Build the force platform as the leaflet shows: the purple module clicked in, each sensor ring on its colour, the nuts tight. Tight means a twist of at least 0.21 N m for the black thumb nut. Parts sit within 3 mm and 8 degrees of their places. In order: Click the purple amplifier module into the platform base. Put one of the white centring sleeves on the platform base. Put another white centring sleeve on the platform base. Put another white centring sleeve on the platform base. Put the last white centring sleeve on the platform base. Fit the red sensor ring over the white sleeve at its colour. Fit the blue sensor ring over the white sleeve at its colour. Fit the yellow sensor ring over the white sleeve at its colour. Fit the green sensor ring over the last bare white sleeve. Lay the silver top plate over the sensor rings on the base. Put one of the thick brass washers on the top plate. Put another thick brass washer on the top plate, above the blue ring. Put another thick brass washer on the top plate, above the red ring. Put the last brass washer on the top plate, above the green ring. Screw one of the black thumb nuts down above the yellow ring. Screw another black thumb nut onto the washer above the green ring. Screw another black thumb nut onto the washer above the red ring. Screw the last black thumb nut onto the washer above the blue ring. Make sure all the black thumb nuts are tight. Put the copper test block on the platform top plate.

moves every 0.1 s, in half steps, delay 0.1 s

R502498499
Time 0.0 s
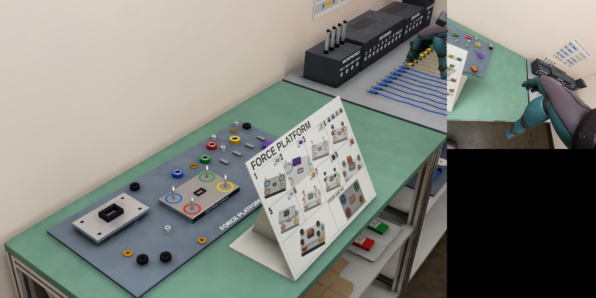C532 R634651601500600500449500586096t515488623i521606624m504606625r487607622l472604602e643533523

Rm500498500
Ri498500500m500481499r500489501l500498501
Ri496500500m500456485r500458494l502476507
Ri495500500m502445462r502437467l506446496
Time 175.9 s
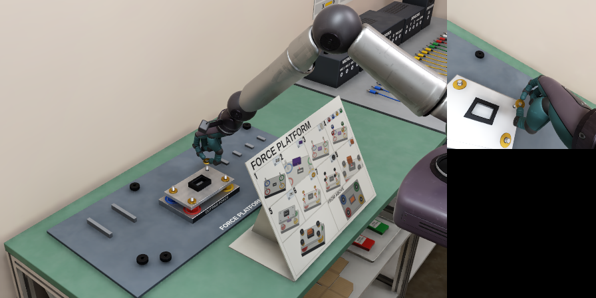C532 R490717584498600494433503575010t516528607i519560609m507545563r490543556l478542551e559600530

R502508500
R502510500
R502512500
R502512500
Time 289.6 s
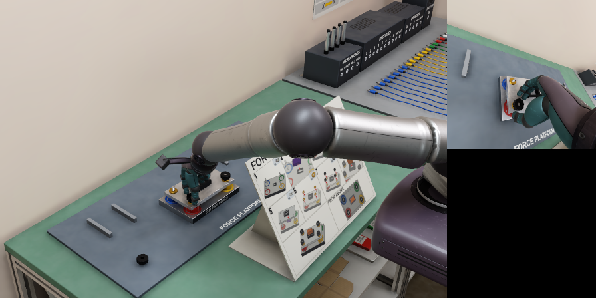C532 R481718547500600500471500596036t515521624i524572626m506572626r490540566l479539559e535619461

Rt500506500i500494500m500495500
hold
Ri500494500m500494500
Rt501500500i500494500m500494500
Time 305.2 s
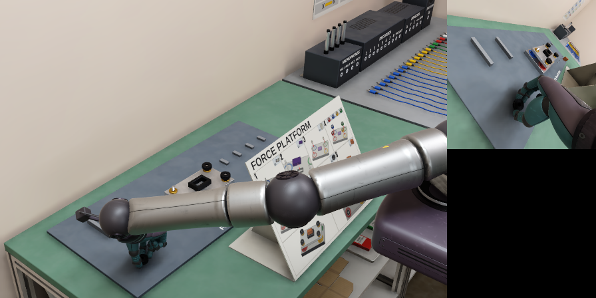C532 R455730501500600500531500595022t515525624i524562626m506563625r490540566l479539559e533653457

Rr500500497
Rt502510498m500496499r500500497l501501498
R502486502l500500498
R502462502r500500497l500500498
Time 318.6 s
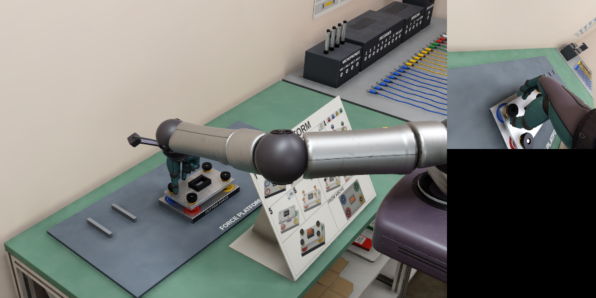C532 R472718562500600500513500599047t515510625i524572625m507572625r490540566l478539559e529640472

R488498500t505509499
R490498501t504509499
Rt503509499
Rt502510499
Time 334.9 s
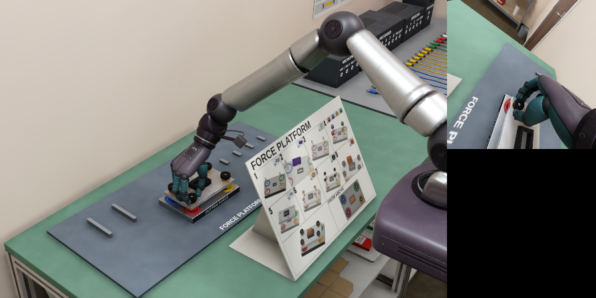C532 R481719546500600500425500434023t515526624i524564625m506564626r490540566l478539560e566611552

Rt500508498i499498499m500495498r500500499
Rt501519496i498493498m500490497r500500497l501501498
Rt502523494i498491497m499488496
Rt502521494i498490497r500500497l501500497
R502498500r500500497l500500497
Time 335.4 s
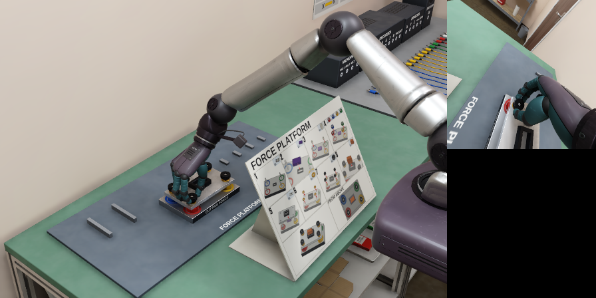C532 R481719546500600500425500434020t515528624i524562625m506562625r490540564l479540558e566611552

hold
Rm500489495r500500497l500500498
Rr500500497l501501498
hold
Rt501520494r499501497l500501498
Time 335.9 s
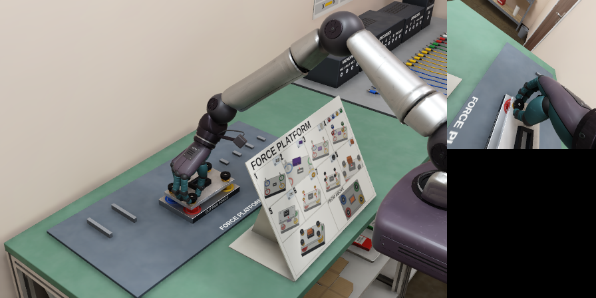C532 R481719546500600500425500434020t515528624i523562625m506562625r491540560l479540554e566611552

R502498500500508500500
R502498502500524500500
R502498502500536500500r500501499l500501498
R502498502500544500500
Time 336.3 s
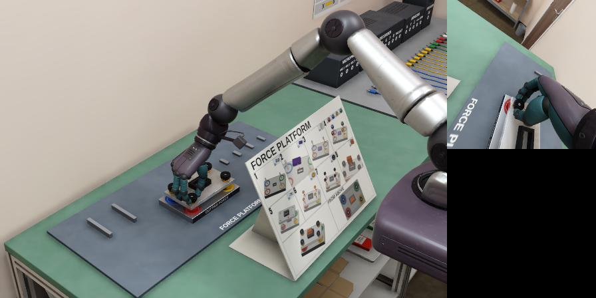C532 R481719546500600500423500436020t514528624i523562625m506562625r490540557l479541552e566610552

R502498502500548502500t503523492i499489496m500487494r500501499
R503498504500548502500t505526491i498488496m499485494r500502499
R503498504500550502500t507529489i498488495m499484492
R503498504500548500500
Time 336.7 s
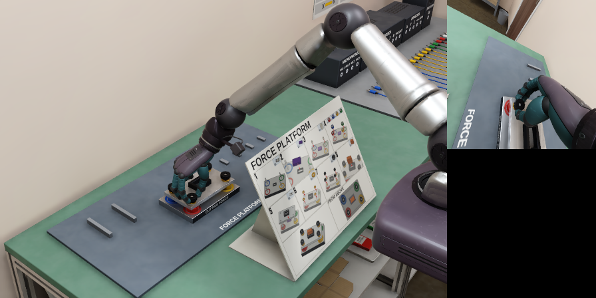C532 R481719546500600499408500460019t510528624i524561625m506563626r490542556l478542551e568606550

R501498504500544500500t510528489m499483492
R501498504502534500500t511528490
R501498504502526500500
R503496504502522500500t513528490i497489496
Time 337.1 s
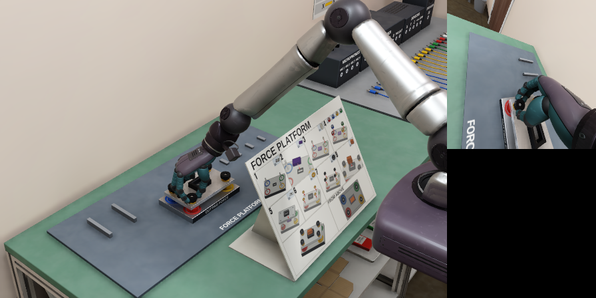C532 R481719546500600499402500481018t509529623i525560624m505563625r490543556l478542551e567602548

R503496504500520500500
R504498497500518500500i496486495m500486494
R504498497500522500500
R504498497500530500500
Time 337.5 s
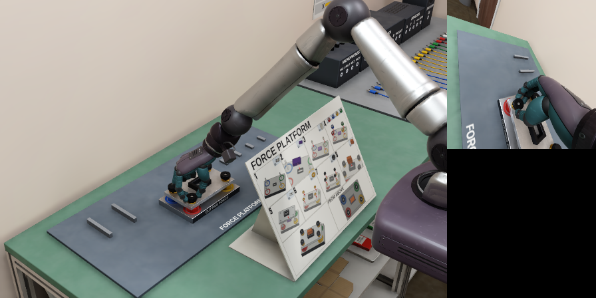C532 R481719547500600500401500490017t511529624i525562625m505560625r490543556l478542551e566601546

R504498497500534500500t513528489i497484494
R504498497500530500500
R504498497500526500500
R504498497500520500500
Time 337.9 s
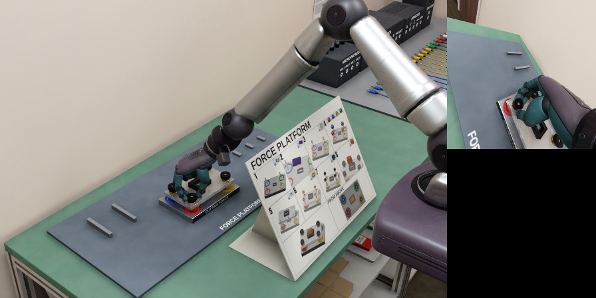C532 R481719547500600500400500507016t510530623i525563625m505559625r490543556l478542551e564598542

R501498496500518500500t515528490m501488494
R502498498500494500500
Rt514527489i496482493m500493496
hold
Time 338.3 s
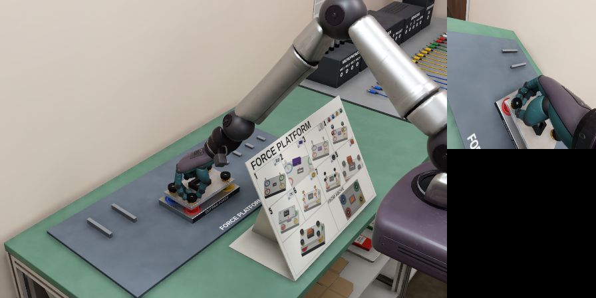C532 R481719548500600500401500512014t512530624i524563625m506556623r490543556l478542551e563597540

hold
hold
R502498498500500500500
Ri498480493m500495498
hold
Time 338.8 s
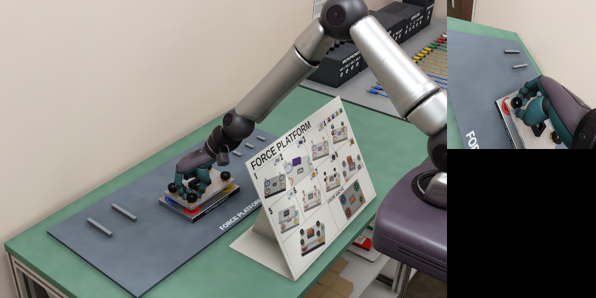C532 R481719548500600500400500509014t513531623i523564625m505555623r490543556l478542551e564598542

hold
Ri497479492m501500500
Rt508520493i498484494
R499498492t503507498i499494498m500501500
R498498488498500500500t500499500i500501500
Rt500497500i500503500m500503500
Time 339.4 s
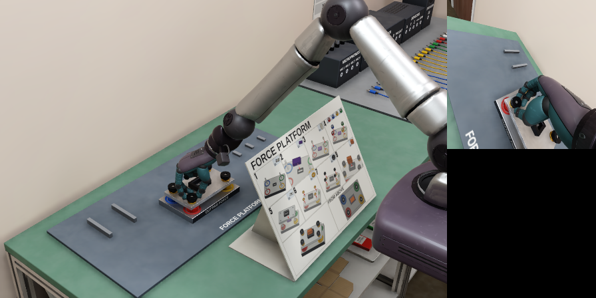C532 R481719549500600501400500509014t514530623i524565626m506552622r490543556l478542551e564598542

R500498488t501496500i500505500m500505500
Rt502489500i500511499m500520502r500498504l500498504
Rt502488501i500506500m500524504r500499504l500499503
Rt500494501m501523503r500498507l501498506
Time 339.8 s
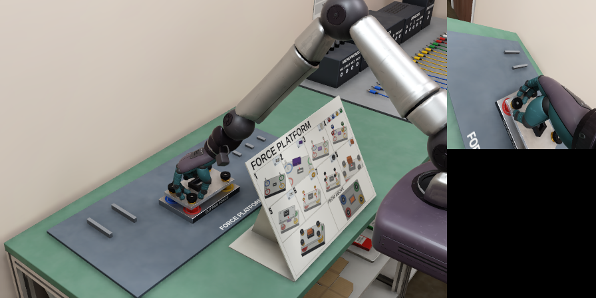C532 R481719547499600500400499509032t515522624i524573625m505564623r490542558l478540553e564598542

Rt500500501m501507501
Ri500499500m501498500r500500503l500500503
Rr500500502l500500502
Rr500500502l500500502
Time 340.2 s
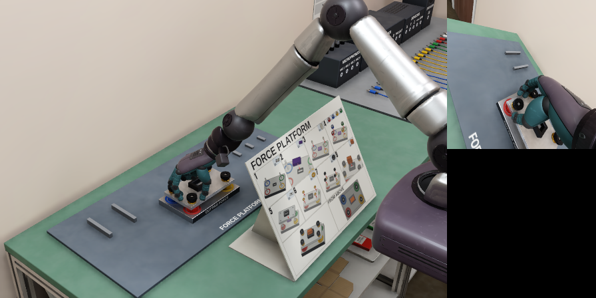C532 R481719547500600500400500509040t515520625i524574626m506576625r490541563l479540557e564598541

R502494502
R507476505r500500502
R514458514
R540450539
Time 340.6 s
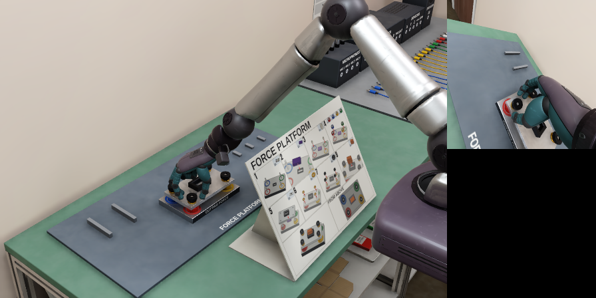C532 R481717547499600500400499509039t515520625i524574625m506574625r490541566l479539559e564597541

R564456570
R588472595
R595486606
R590502597
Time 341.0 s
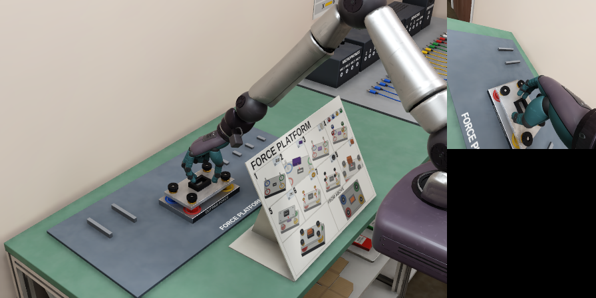C532 R491711558499600500400499509039t515520625i524574625m506574625r490541566l479539559e573592544

R574512579
R549524550
R526532527
R511536509
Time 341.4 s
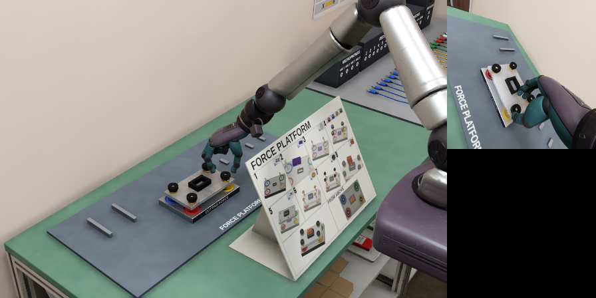C532 R501712569499600500400499509039t515520625i524574625m506574625r490541566l479539559e585595553

R505534503
R502524500
hold
R502504498
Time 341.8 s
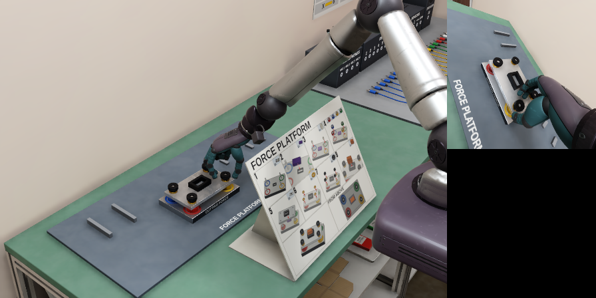C532 R502718571499600500400500509039t515520625i524574625m506574625r490541566l479539559e586599556

hold
hold
R502500502t500506500i500495500m500496501
hold
R505500503t500506499i500495500m500495500
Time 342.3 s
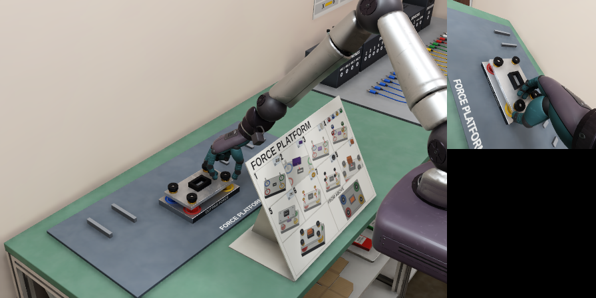C532 R502719571499600500400499509037t515521625i524573625m506574625r490541566l479539559e586600557

Rt500506500i500495500m500494500
Ri500495500m500494500
Rt499499500i500495500m500495500
Ri500494500
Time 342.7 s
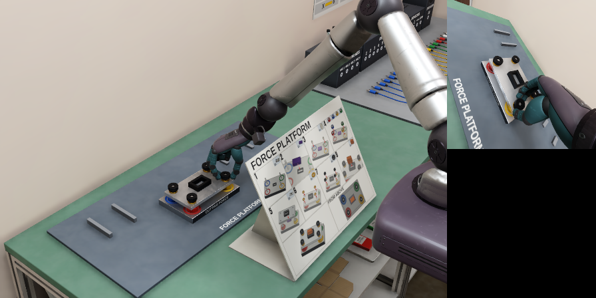C532 R503719571499600500400500509023t516527625i524565626m506566626r490541566l479539559e586600557

R500498500500502500500t500502499i500499500m500498499
R502498500500516498500t501514497i499495498m500494498r500500498l500500499
R502498500500530500500t502523494i498491497m499490496r500500497l500500497
R502498498500542500500t502523493i498490496m499489495l501500497
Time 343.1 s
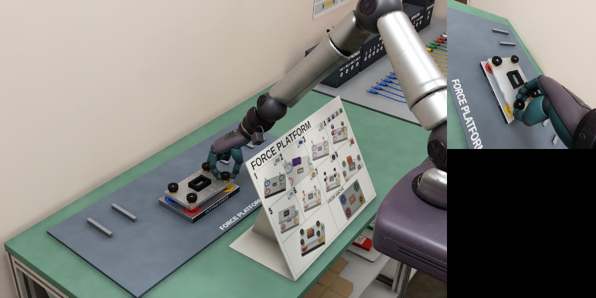C532 R502719571500600500401500511022t515527624i524563626m507565626r490541566l479539559e585600557

R502498500500546500500i498489496r500500497
R502498502500548500500t505524492i498488496m500487495r500500497l501501498
R502498502502548500500t507527490i498488496m500486494l500500498
R502496502502548500500t508530488i498487495m499484493r500500497l500500498e454478456
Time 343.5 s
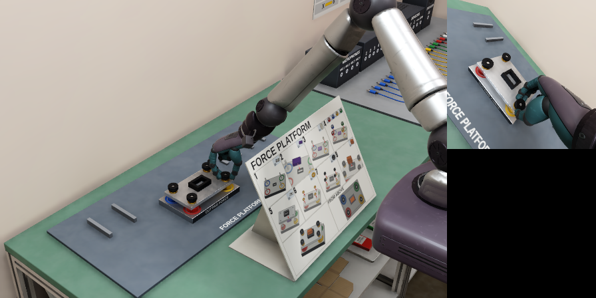C532 R502719571500600499407500536019t512529624i523561625m507565625r490541562l479540555e581596552

R505496503502548500500i498488496l500500498
R505496505502540500500i498489496r500500497l500501498
R505496505502530500500m499482492l500501498
R505496507502524500500
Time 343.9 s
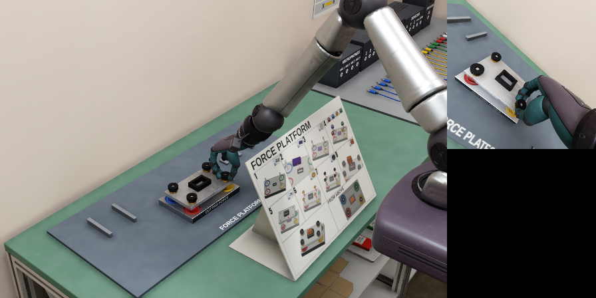C532 R502719570500600500418500557018t511530624i524560624m506566626r491540559l479540553e574593546

R507496507500520500500t510529489r499501498l500501499
R504498501500496500500
hold
hold
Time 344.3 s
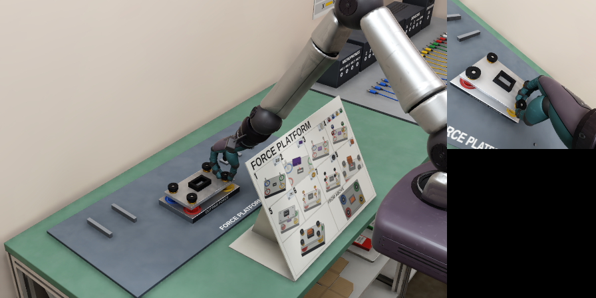C532 R502719570500600500421500561018t511530624i524559624m507566626r490541557l478541551e571592543

R504498501500496500500t511529489i498491497r500502499l500500499
hold
R502498500
Rt506529488i498489496m499479491
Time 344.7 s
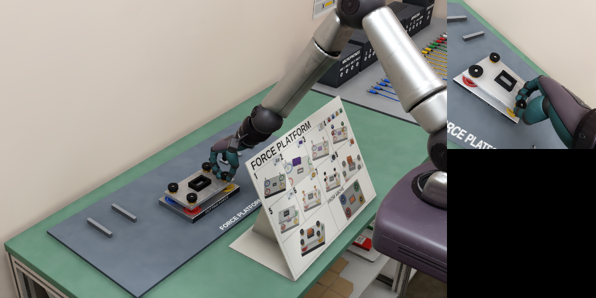C532 R502719570500600500419500558016t516531624i523559624m507566626r490543556l478541551e573593544

Rt496519492m499478490
Rt494509496i499492497m499484494
Rt493510496i499491497
Rt495509496
Rt493500499i499497498m499491495r500499502l500499501
R512500500t491482504i500508500m500502498r500499504l501499503
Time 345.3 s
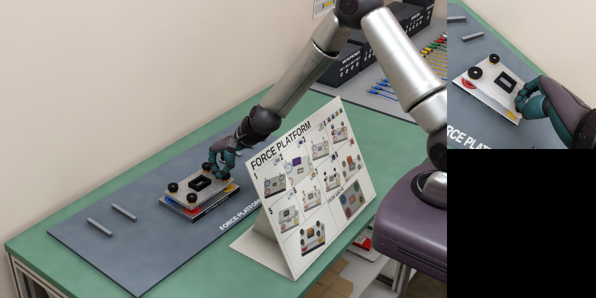C532 R501719570499600500419500559000t525550618i523557625m506563626r490543556l478541551e572593544

Rt490470505i501516501m500510499r500497507l501498507
Rt490468506i501516502m500511500r500498508l501499505
Rt488468505m500509501
Rt493484501i500503500m500503500r500500502l500500502
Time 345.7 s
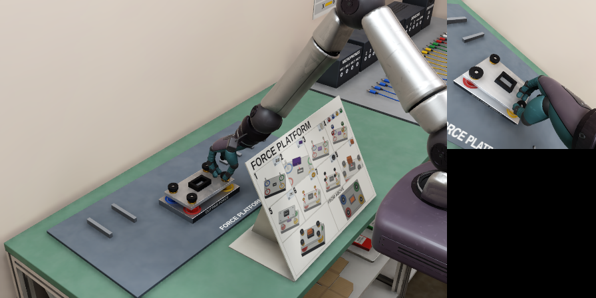C532 R502718570500600500419500559028t519528622i524571626m506571625r490540563l479539556e572592544

Rt499498501r500500501
Rt501504501r500500501l500500502
Rt502506501
R502494500t501504500
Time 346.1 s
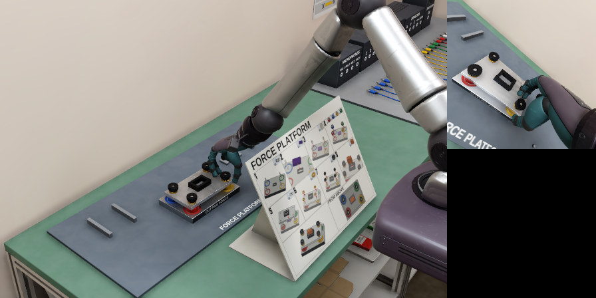C532 R502719570500600500419500559043t514516624i524574626m506574625r490540566l478539558e573593544

R498476502500494500500
R491458511500486500500
R470450530500468500500
R449456552500450500500
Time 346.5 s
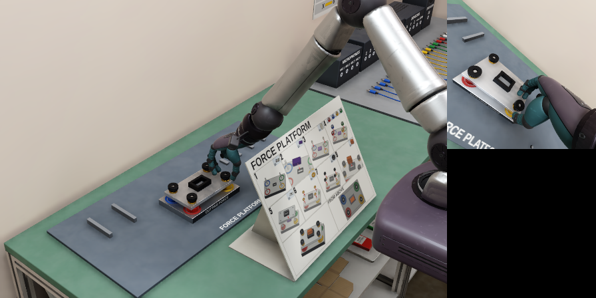C532 R502717571500600500418500558039t515520624i524574626m506574625r490540566l478539559e573591543

R436476563500440500500
R440498565500442500500
R460516546500456502500
R479530525500472502500
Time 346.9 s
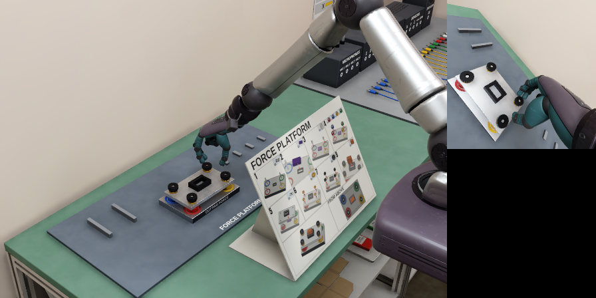C532 R493712579500600499405500531039t515520624i524574626m506574625r490540566l478539559e571594545

R493534509
R500534502
R500524500
R502514500502498500500
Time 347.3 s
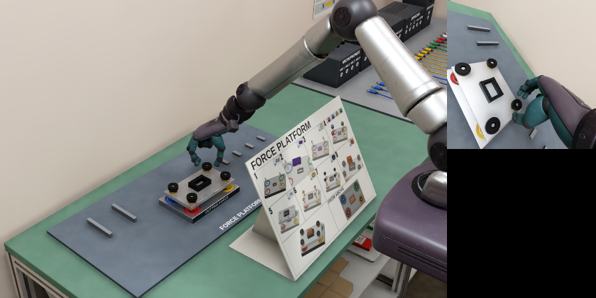C532 R490717583500600499402500520039t515520624i524574626m506574625r490540566l478539559e571601550

hold
hold
R502498500500500500500
hold
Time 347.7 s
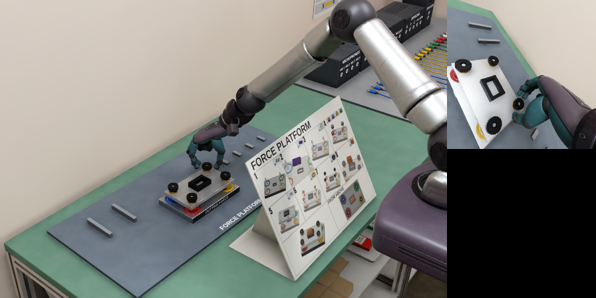C532 R490719583500600500402500519039t515520624i524574626m506574625r490540566l478539559e571603551

hold
Rt500504500i500494499m500496500
hold
Rt500504500i500495500m500496500
Rt500504500i500496500m500496500
Rt500504500m500496500
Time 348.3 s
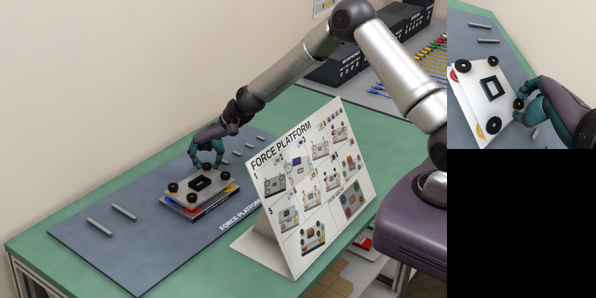C532 R490719583500600500402500519031t515524624i524569625m506570625r490540566l478539559e571603551

Rt500504500i500496500m500496500
Rt500504500i500496500m500496500
Rt500499500i500498500m500496500
Rt500499500i500501500m500496500
R502500500t501507498i499497499m500498499
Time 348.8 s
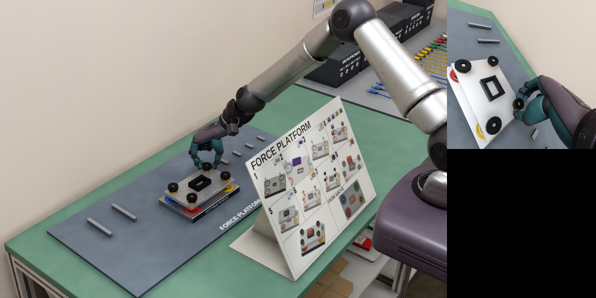C532 R490718583500600500402500519023t515527625i524565625m506565625r490540566l478539559e571603551

R502500500t502518495i498491498m500494497r500500497l501500498
Rt502519495m500493497
Rt502519494i499490497m500492496r500500497l501500497
Rt502520494i499490497m500491497r500500497
Rr500500497l500500498
Rr500500497l500500498
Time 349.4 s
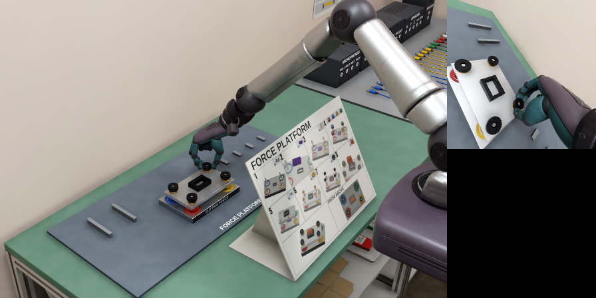C532 R490719583500600500402500519020t515529624i524564625m506563624r490540563l479539556e571603551

Rr500500497l500501498
hold
R502498500500502500500r500501497l500501498
R502498500500516500500
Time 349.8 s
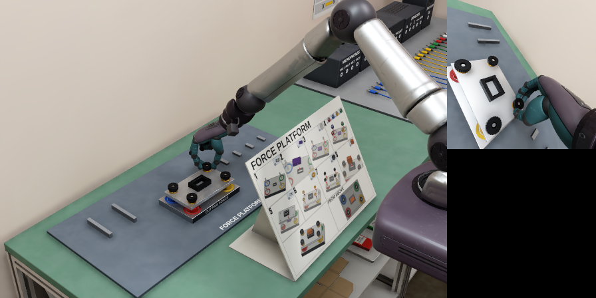C532 R490719583500600500402500519020t515529624i524564625m507563625r490540559l479540553e571603551

R502498500500530500500
R502498500500542502500i498490497r500501499l500501499
R502500500500546500500t502522493m499491496l500501499
R502500500500548500500t504525491i498489496m499489495r499501499
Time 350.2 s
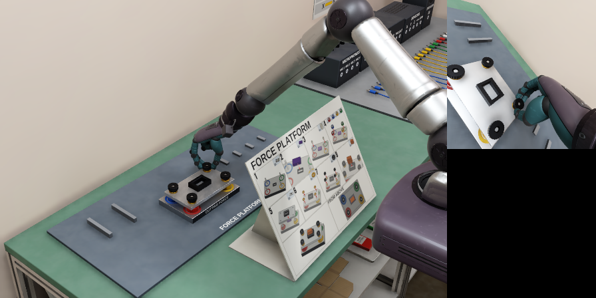C532 R490719583500600500405500531020t514529624i524563625m507563625r490541557l478541552e569601548

R502500502500548500500t506528490i498487496m499488495r499501499
R502500502500548500500t508528489m499487494r500502499
R504498501502548500500t510528489i497488496m499486494
R504498501502540500500t512528489
